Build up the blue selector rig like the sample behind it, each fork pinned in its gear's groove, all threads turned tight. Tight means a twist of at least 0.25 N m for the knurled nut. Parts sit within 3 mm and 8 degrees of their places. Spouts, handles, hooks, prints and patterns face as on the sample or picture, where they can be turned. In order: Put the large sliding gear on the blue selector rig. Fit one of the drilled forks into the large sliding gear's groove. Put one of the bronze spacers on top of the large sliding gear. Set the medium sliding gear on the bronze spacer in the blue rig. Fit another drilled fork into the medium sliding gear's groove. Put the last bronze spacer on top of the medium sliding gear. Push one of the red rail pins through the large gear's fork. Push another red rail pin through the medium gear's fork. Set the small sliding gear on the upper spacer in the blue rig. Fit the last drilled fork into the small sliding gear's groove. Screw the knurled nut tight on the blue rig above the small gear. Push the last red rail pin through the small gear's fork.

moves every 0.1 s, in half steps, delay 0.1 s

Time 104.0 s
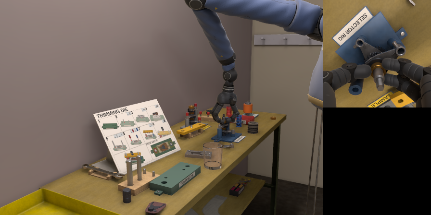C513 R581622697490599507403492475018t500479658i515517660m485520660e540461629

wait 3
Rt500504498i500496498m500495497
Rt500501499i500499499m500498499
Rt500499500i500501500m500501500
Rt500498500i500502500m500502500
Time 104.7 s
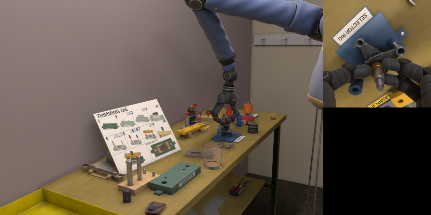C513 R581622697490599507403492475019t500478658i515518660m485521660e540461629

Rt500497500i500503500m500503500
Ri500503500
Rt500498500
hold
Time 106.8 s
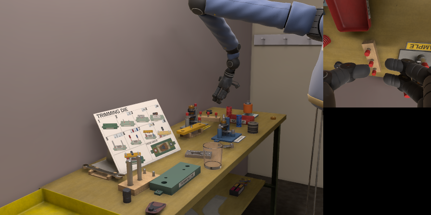C513 R587609772478593530444513418024t500476659i515523660m485522660e549467675

R506546544494494493500
R503530514
R501512498502500501500
hold
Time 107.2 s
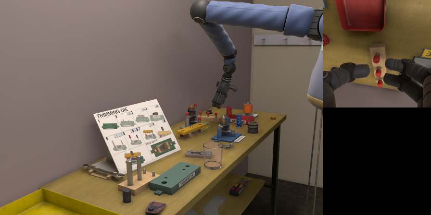C513 R587617778481595526447512416024t500476659i515523660m485522660e551474681

hold
hold
R498506506494500498500
R494516510487498495500
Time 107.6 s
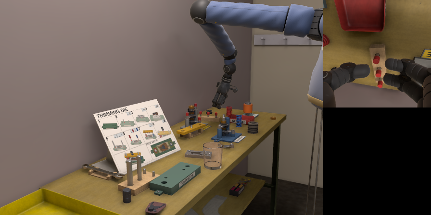C513 R587618779481595525447512416024t500476659i515523660m485522660e551474682

R488526519470498488500
R486532523457498482500
R489532521457498482500
R494532515469498487500
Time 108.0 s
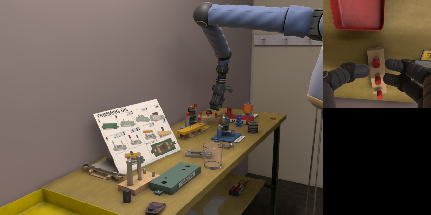C513 R585625782492600499449495414024t500476659i515523660m485522660e558479697

R498528506483498493500
R501524498t500504500i500496500m500496500
R502516496t500505500i500495500m500495500
R501512498t500505500i500495500m500495500
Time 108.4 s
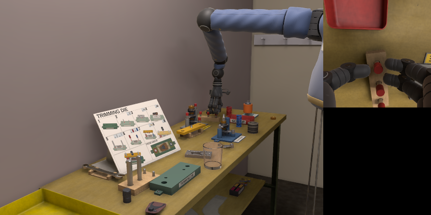C513 R584631783495600492449490414019t500479659i515520660m485520660e562484702

Rt500504500i500495500m500495500
Rt500503500i500495500m500495500
Rt500503500i500495500m500495500
Rt500503500i500495500m500495500
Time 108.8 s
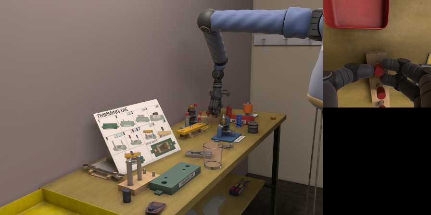C513 R584632783495600492449490414009t500483659i515515660m485514660e562485703

Rt500499500i500499500m500495500
Rm500495500
Rt500500499i500499499m500499499
Rt500504498i500497499
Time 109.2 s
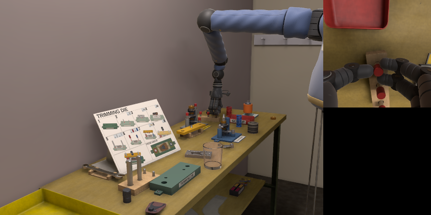C513 R584632783495600492449490414008t500482659i515514660m485510661e562485702

Rt500506497i500496498m500499498
Rt500504498
Rt500503499
hold
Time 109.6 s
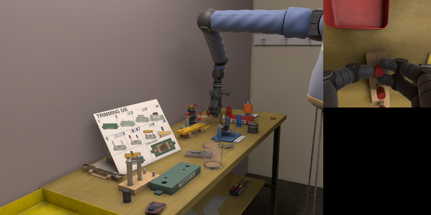C513 R584632783495600492449490414005t500484658i515513660m485511660e562485702

Rt500503499m500497499
Rt500504498
R502496496
Ri500496498
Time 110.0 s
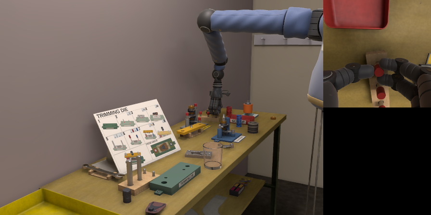C513 R584632783495600492449490414005t500484658i515513660m485510660e562485702

hold
hold
R503490497
R503480497
R502466494
